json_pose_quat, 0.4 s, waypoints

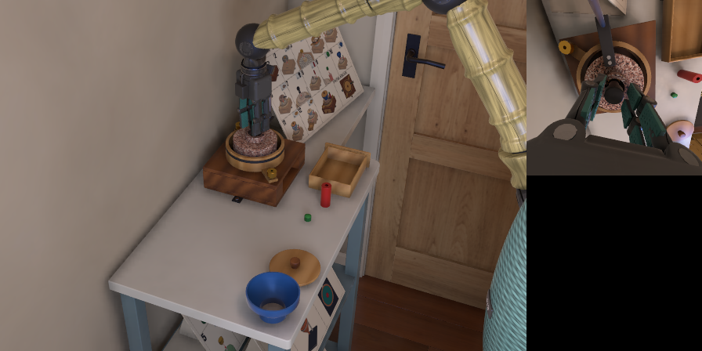R 769 -457 174, -1 0 -100, -76 65 0, 38. Camera 505 1055 1158, 13 -79 -60, -99 -16 0
{"arm": {"position": [0.769, -0.457, 0.174], "rotation": [0.003, 0.417, -0.909, 0.000], "gripper": 0.038}}

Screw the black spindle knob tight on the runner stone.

{"arm": {"position": [0.768, -0.458, 0.174], "rotation": [0.005, 0.777, -0.629, -0.001]}}
